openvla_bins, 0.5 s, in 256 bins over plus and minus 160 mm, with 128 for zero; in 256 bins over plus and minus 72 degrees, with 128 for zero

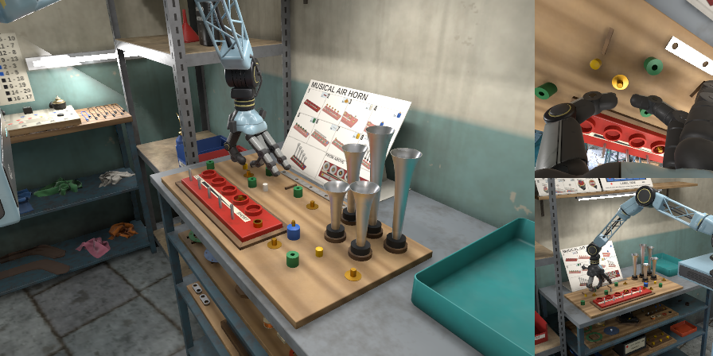R -60 -41 1199, 3 91 41, 81 21 -54, 19, tips 0 -22 157, 30 123 159, 0 20 161, -30 125 157. Base. Camera 523, -4 -91 -42

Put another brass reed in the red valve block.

129 133 139 128 128 128 32 128 128 128 128 127 128 128 128 128 128 128 128 128 128 128
